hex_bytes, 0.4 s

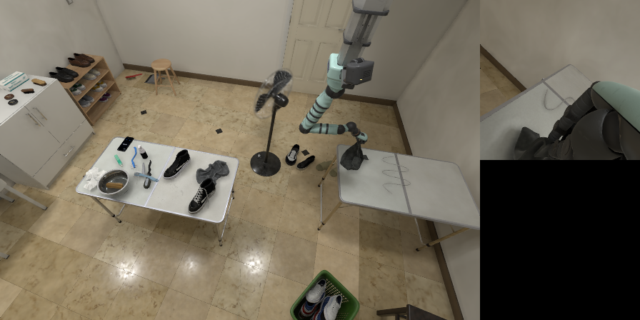R 980 1361 1205, 16 99 -1, 99 -16 -2, 0, tips 15 43 125, 21 57 127, 5 57 124, -12 43 56, -28 40 51. Base. Camera 1563, 1 80 60, 100 -1 0

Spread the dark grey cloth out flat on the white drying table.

800800800800800800FFF800800800800800800800800800800800800800800800800800800
